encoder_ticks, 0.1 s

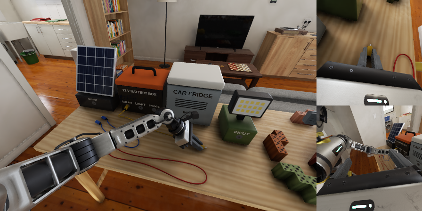R joints 9 30 33 138 -54 88 -22, 263 -170 354, 10 99 -7, 99 -10 -5, 110. L joints 44 15 -55 75 -102 60 -52, 481 -65 16, 3 -74 -67, -100 -5 1, 13. Torso joints 406. Base. Camera 123 22 491, 76 20 -62, 25 -97 0
2153,2391,2420,3620,1437,3044,1802,110,2543,2215,1421,2898,891,2726,1455,13,406,0,0,2048

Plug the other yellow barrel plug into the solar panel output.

2153,2391,2420,3621,1437,3044,1802,110,2562,2237,1426,2955,887,2749,1511,0,406,0,0,2048
